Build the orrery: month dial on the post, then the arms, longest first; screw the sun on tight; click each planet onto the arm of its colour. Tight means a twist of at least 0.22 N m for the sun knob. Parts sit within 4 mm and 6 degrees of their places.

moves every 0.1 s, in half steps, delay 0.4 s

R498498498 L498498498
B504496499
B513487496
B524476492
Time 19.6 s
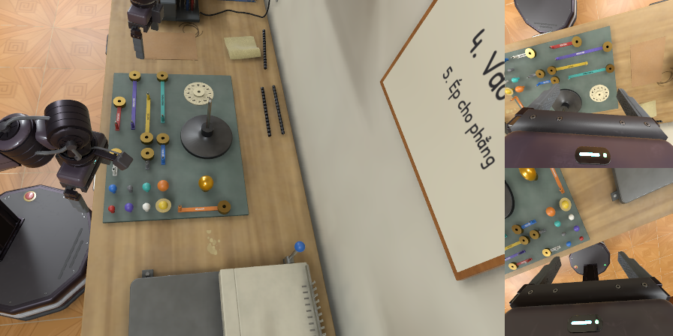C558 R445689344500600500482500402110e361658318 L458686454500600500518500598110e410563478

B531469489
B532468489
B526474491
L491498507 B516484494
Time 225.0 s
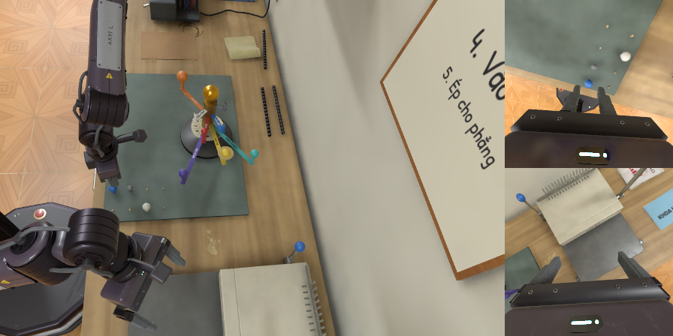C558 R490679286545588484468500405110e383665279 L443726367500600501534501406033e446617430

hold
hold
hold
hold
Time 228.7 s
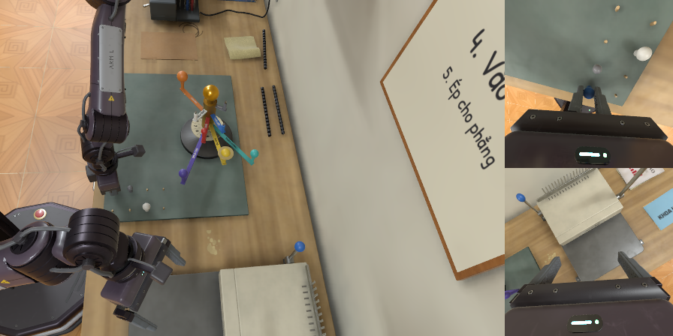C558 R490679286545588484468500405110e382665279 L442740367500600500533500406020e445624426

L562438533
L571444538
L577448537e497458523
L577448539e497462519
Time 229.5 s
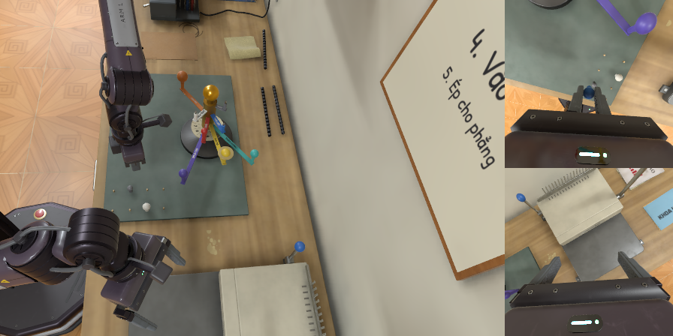C558 R490679287545588484468500405110e382665279 L460716376500600500533500406020e445608438

L575448539
L577450539
L579454538
L579462538
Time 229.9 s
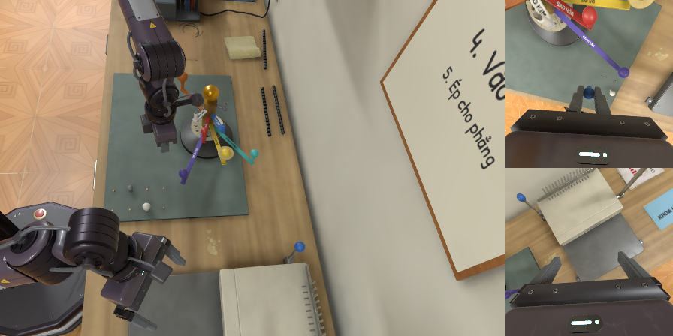C558 R490679287545588484468500405110e382665279 L478704385500600500533500406020e444601441

L577472537
L566484534
L553494526
L533504517
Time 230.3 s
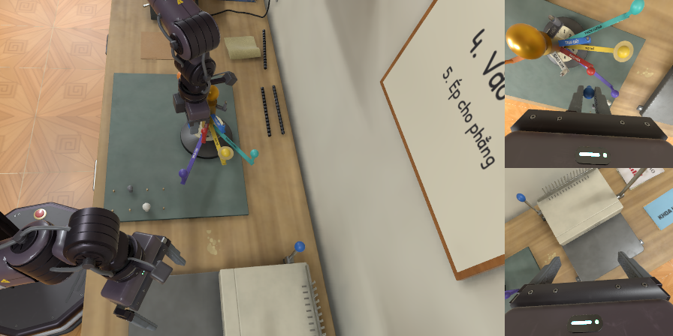C558 R490679287545588484468500405110e382665279 L496694394500600500533500406020e445596440

L516510510
L505508503
hold
hold
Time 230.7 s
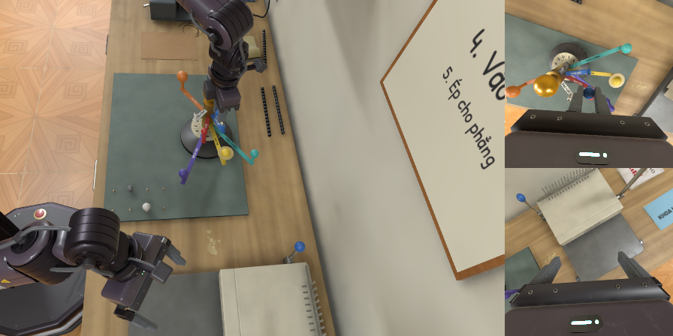C558 R490679287545588484468500405110e382665279 L511690401499600500533500406020e448595432

hold
hold
L496496499
L495496497
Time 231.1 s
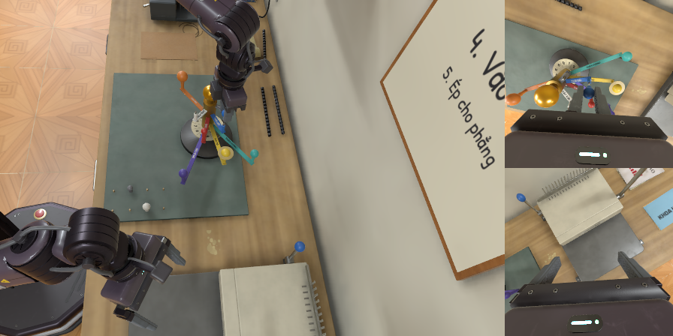C558 R490679287545588484468500405110e382665279 L514692403500600500533500406020e449597430

hold
hold
L496498499
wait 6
L496508499
L494518499
L494518499
L496512499
L498508498
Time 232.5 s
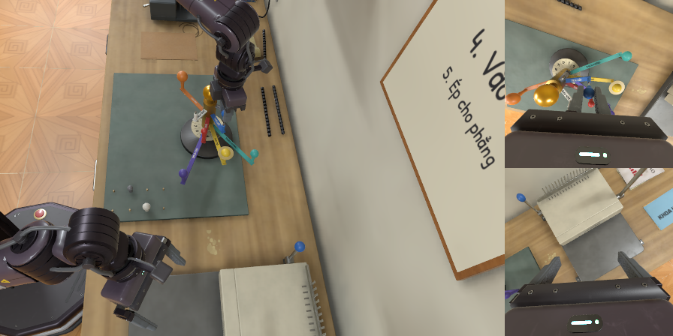C558 R490679287545588484468500405110e382665279 L514692402500600500533500406020e449597430

L498506498
L496504499
L496504499
L496502499
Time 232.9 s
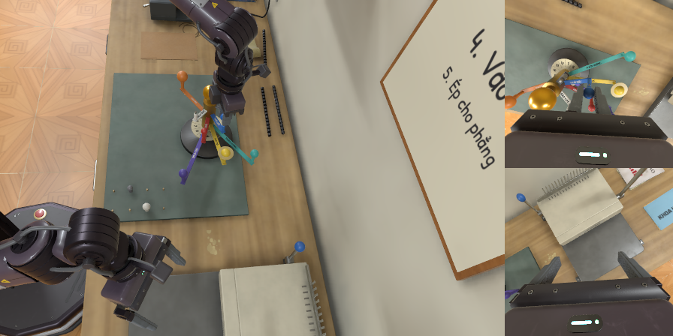C558 R490679287545588484468500405110e382665279 L513696402500600500533500406020e449599430

hold
hold
L496504499
L496510499
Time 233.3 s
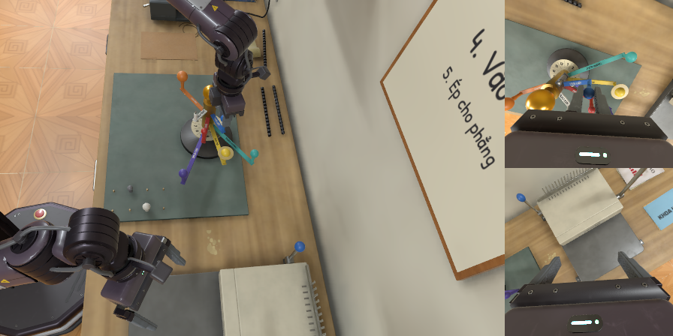C558 R490679287545588484468500405110e382665279 L514698402500600500533500406020e450599429

L496514499
L496514499
L496516499
L496518499
hold
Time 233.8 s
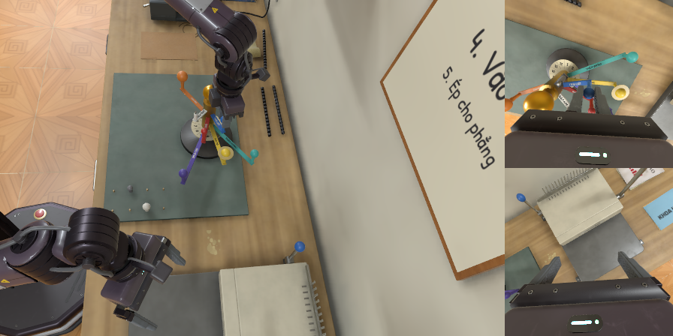C558 R490679287545588484468500405110e382665279 L514699402500600500533500406020e450600429

hold
L494508499
L494500499
L494494499
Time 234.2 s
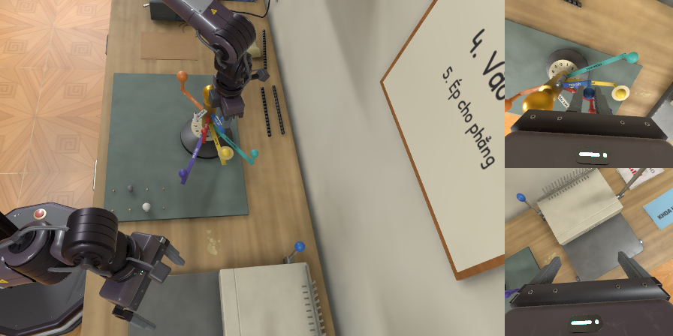C558 R489679287545588484468500405110e382665279 L514699402500600500534500406020e450601428

L494490499
L494488499
hold
hold
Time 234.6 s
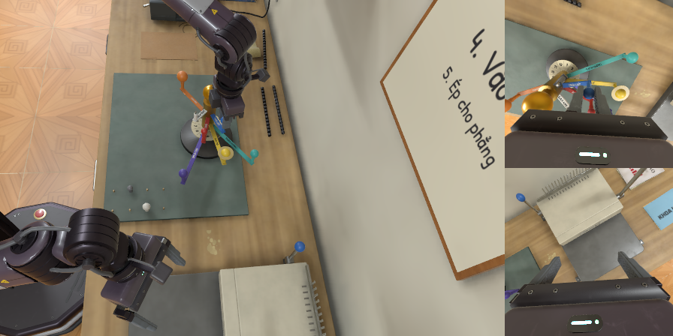C558 R490679287545588484468500405110e382665279 L514699402500600500533500406020e450601428

L494488499500500500514
hold
hold
hold
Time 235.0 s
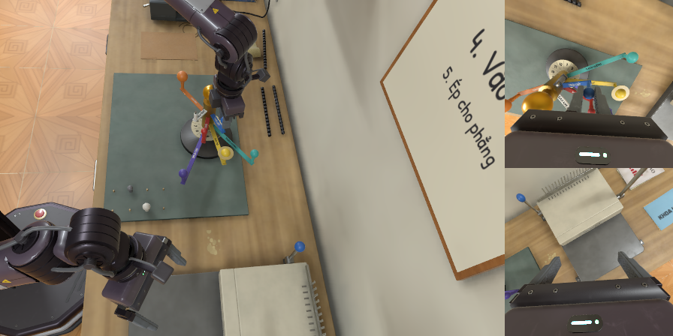C558 R490679287545588484468500405110e382665279 L514699402500600500533500406020e450600429

hold
hold
hold
hold
hold
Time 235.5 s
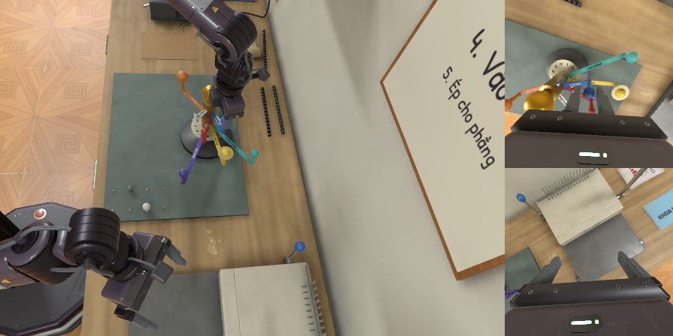C558 R490679287545588484468500405110e382665279 L514698402500600500533500406034e449600430

hold
L496498499
hold
hold
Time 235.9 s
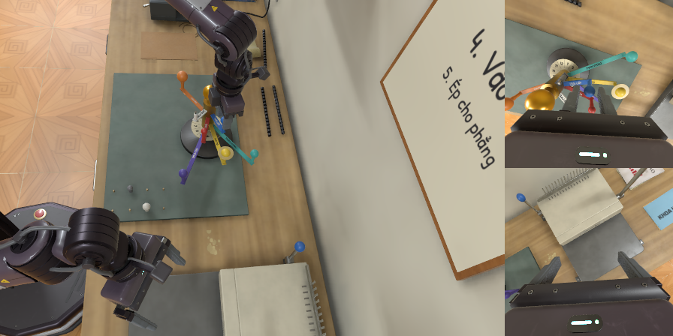C558 R490679287545588484468500405110e382665279 L513698402500600500533500406034e450600429

L495470497
L491446491500502500500e498468502
L467458469500506500500
L441486446502508500500
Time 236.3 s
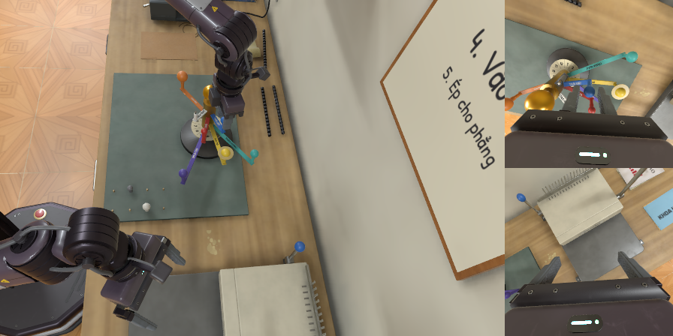C558 R490679287545588484468500405110e382665279 L513698402500600500533500406034e450600429

L429514432500510500500
L428534430500510500500
L430548430500510500500
L433552432500510500500
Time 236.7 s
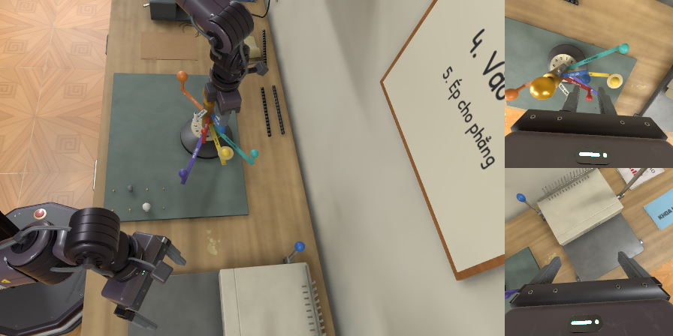C558 R490679287545588484468500405110e382665279 L509691398500600500530500405034e449595432

L433554434500510500500
L433554434500510500500
L433554434500510500500e514530457
L433554435498510500500e512528458
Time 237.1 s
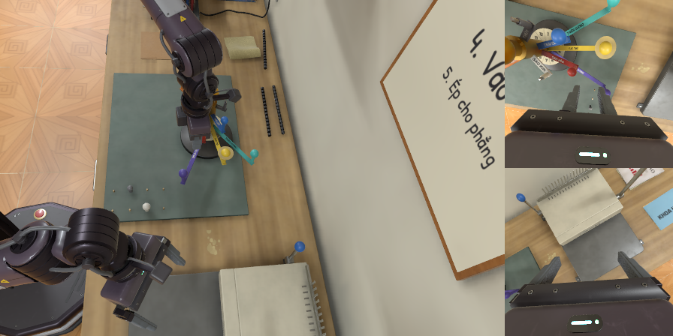C558 R490679287545588484468500405110e382665279 L494699383500600500523500403034e448598433

L436556437498510500500
L438556441500510500500
L450554453500508500500
L464548465500506500500
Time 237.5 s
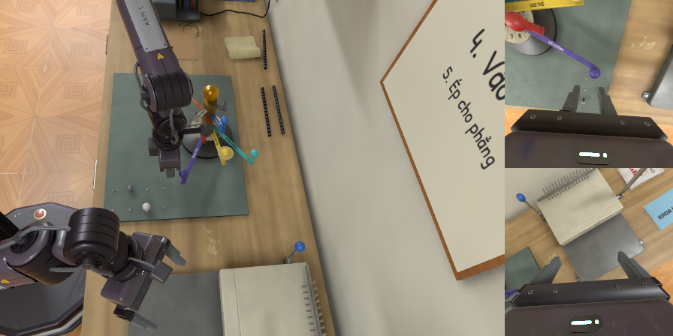C558 R490679287545588484468500405110e382665279 L480712368500600500515500401034e450605427

L479538481
L491526491
L493512497
hold
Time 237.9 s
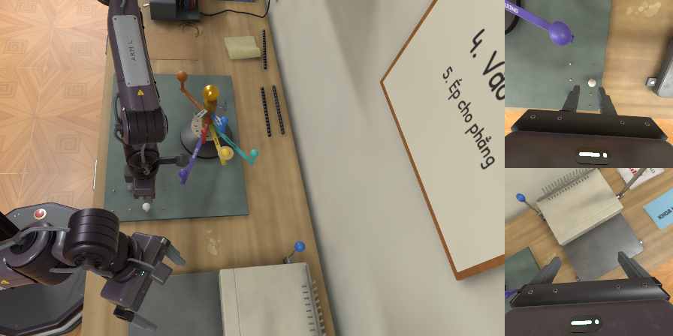C558 R490679286545588484468500405110e382665279 L468724356500600500509500400034e452613417

hold
hold
hold
hold
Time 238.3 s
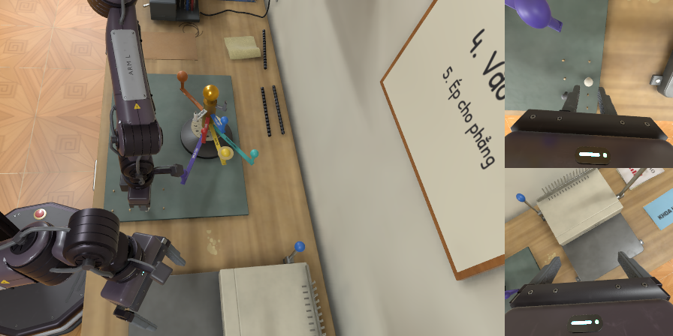C558 R490679286545588484468500405110e382665279 L466729354500600500508500400034e451617413

L500498502
hold
hold
hold
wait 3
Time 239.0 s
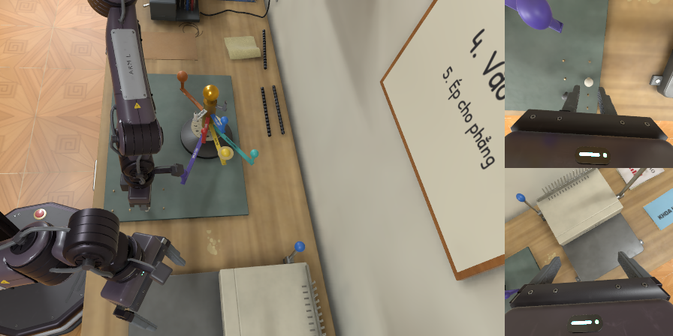C558 R490679286545588484468500405110e382665279 L466729355500600500508500400034e451617414

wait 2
L498520502
L500540502
L498546500
L498540500
L498530500
L498518500
L498508500
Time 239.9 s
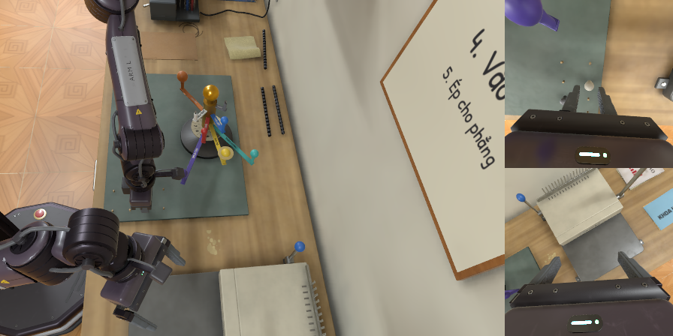C558 R490679286545588484468500405110e382665279 L466735355500600500508500400034e451619412

hold
hold
L498498500500500500466
hold
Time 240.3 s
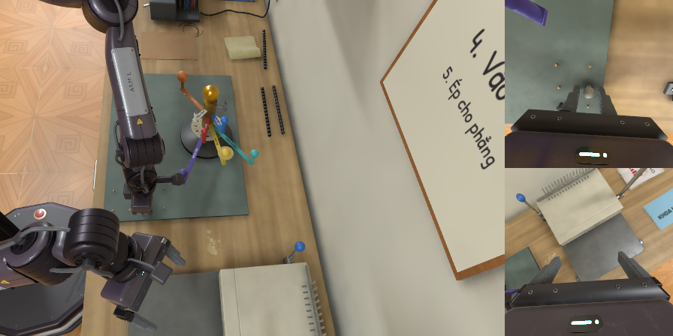C558 R490679286545588484468500405110e382665279 L466741355500600500508500400034e449623409

hold
hold
hold
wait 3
L498492500
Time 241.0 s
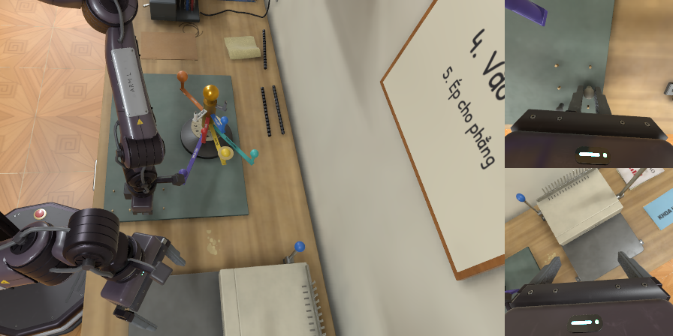C558 R490679286545588484468500405110e382665279 L466741355500600500508500400020e449624409

L498486500
L498476500
L498464502
L504442510
L510424525e509452533
L521422545
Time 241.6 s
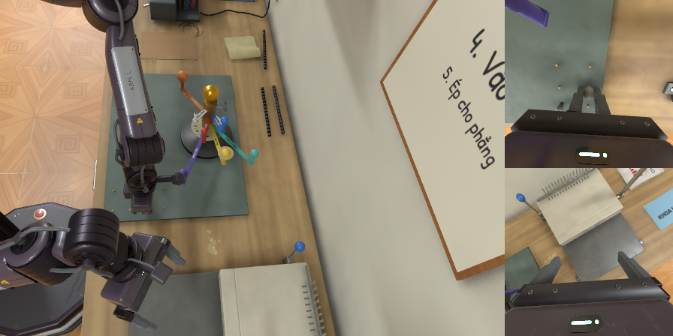C558 R490679286545588484468500405110e382665279 L466740355500600500508500400019e450623410

L530430564
L536434575
L538436577
L540436577
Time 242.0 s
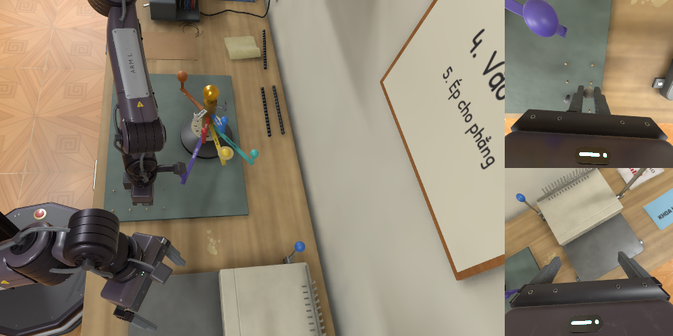C558 R490679286545588484468500405110e382665279 L468728357500600500508500400019e451615416

L538436575
L538436575
L538438575e478462538
L538438575
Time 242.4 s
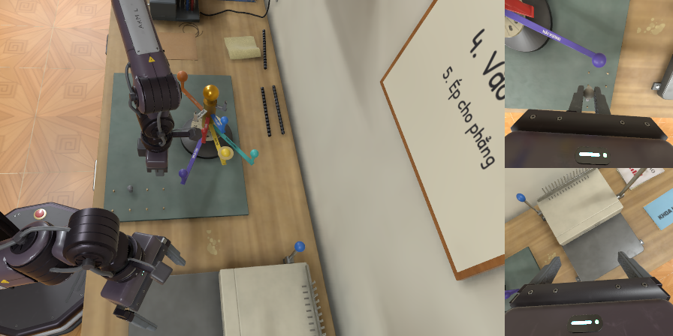C558 R490679287545588484468500405110e382665279 L476713373500600500508500400019e449605431

L535440571
L532450562
L526462553
L518484538
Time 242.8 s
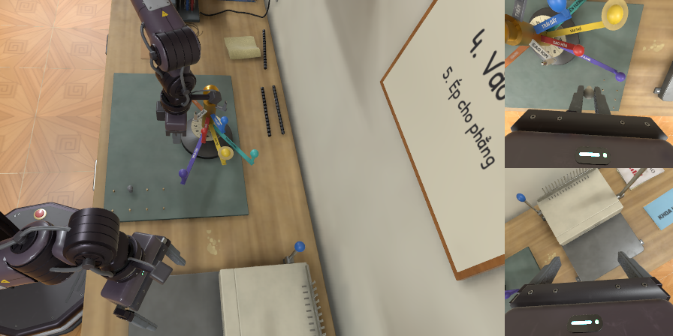C558 R490679287545588484468500405110e382665279 L485699390500600500508500400019e443597442

L510500523
L504504510
hold
hold
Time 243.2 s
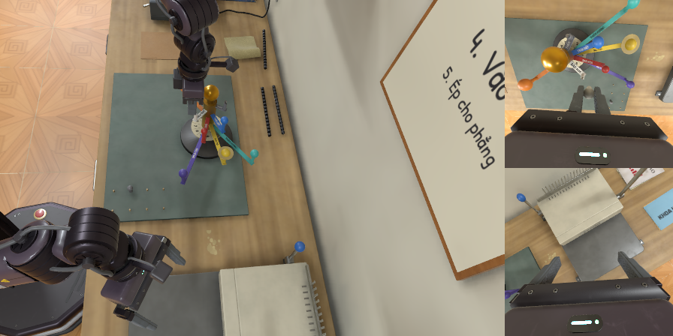C558 R490679287545588484468500405110e382665279 L493688404500600500508500400019e439592448

L495498497
hold
hold
hold
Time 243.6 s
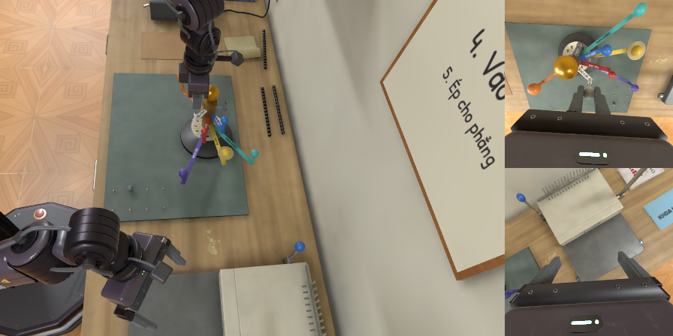C558 R490679287545588484468500405110e382665279 L495689408500600500508500400019e439592448

L495498497
hold
hold
hold
hold
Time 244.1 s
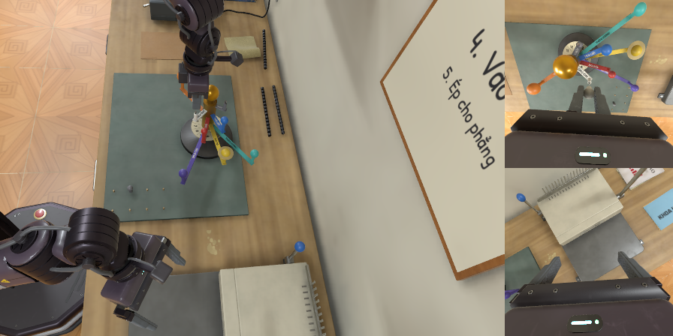C558 R490679287545588484468500405110e382665279 L494689408500600500508500400019e439592448

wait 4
L498508498
L498518498
L498518498
L498512498
L496508499
L496506499500500498500
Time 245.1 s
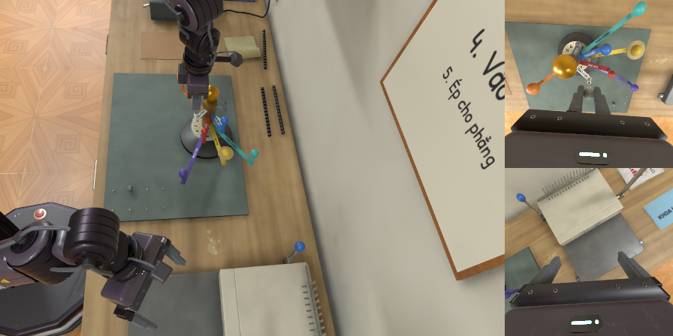C558 R490679287545588484468500405110e382665279 L494690407500600500508500400019e439593448

L498504498
L498504498
hold
L496500499
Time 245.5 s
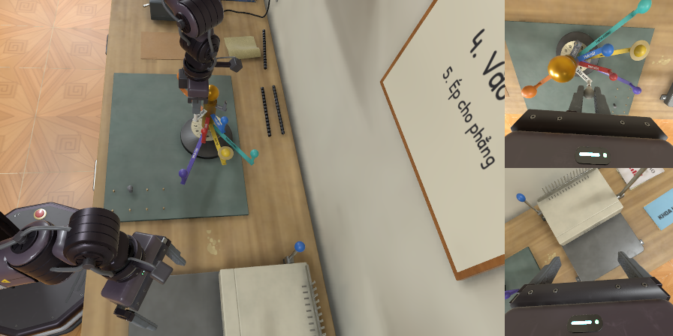C558 R490679287545588484468500405110e382665279 L494693407500600500508500400019e439594447

hold
hold
L498504498
L498510498
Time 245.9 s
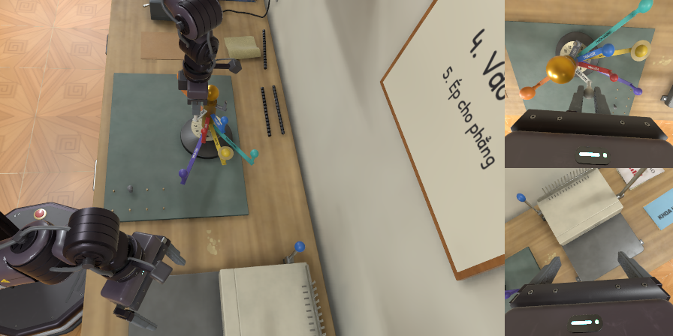C558 R490679287545588484468500405110e382665279 L494694407500600500508500400019e439595447

L498514498
L498514498
L496516499
L496518499
hold
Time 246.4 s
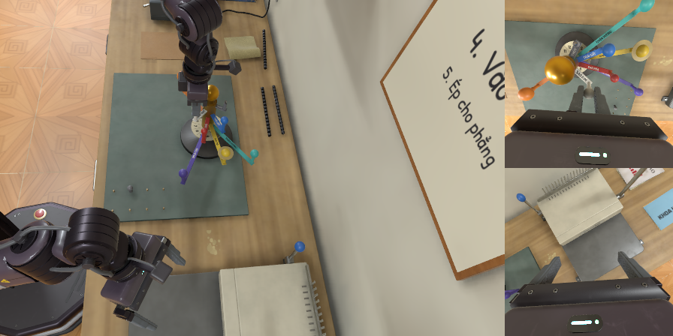C558 R490679287545588484468500405110e382665279 L494696407500600500508500400019e440595447

hold
L496508501
L496500501
L496496501
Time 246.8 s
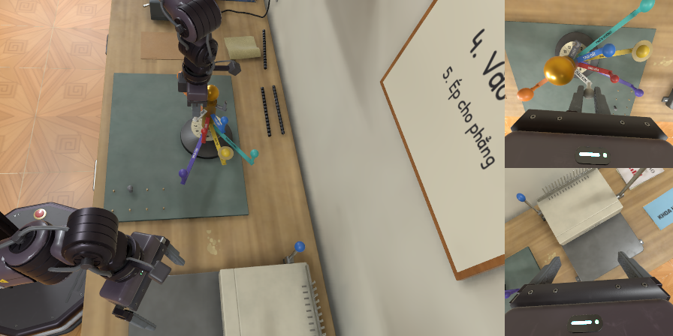C558 R489679287545588484468500405110e382665279 L495696407501600500508500400019e440596447

L496490499
hold
hold
L496490499500500500514
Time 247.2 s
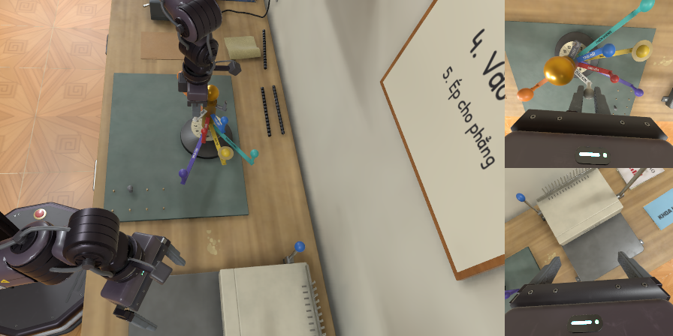C558 R490679287545588484468500405110e383665279 L495696407500600500508500400019e440596447

hold
hold
hold
hold
